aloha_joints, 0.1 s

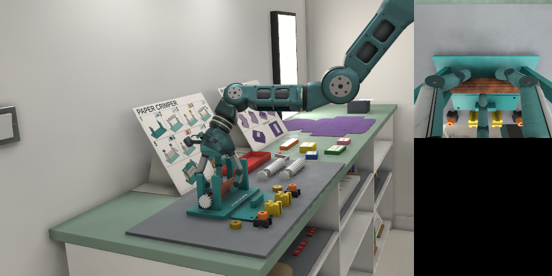R joints 11 31 63 29 -65 130, 598 -47 919, 0 0 -100, -84 -55 0, 55, tips 0 -36 152, 31 18 153, -31 18 152. Torso joints 812. Base. Camera 560 1089 1277, 6 -98 -19, -100 -4 -7
[0.184, 0.534, 1.091, 0.513, -1.136, 2.274, 0.37, 0.000, -0.036, 0.152, 0.031, 0.018, 0.153, -0.031, 0.018, 0.152, 0.812, 0.000, 0.000, 0.000]

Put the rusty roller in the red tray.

[0.185, 0.535, 1.068, 0.519, -1.115, 2.261, 0.37, 0.000, -0.036, 0.152, 0.031, 0.018, 0.153, -0.031, 0.018, 0.152, 0.812, 0.000, 0.000, 0.000]
